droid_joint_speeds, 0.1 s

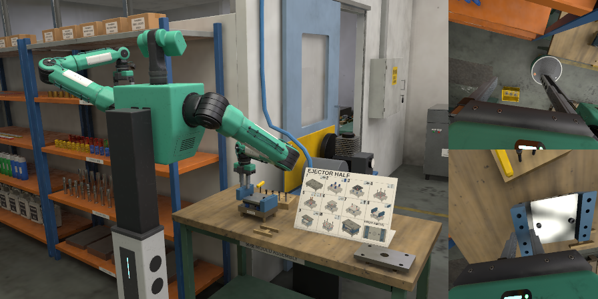R joints 51 26 -75 94 -124 88 69, 547 -83 152, 0 1 -100, -9 -100 -1, 28. L joints 42 123 -18 120 125 -100 17, 302 504 642, 0 0 -100, 0 -100 0, 110. Torso joints 867. Base. Camera -1069 -1122 773, 79 57 -22, 58 -82 -4

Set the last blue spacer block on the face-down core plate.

[-0.03, -0.01, 0.01, -0.05, -0.03, -0.03, -0.04, 1.00, 0.00, 0.00, -0.01, 0.01, -0.01, 0.01, 0.00, 0.00, 0.005, 0.000, 0.000, 0.00]
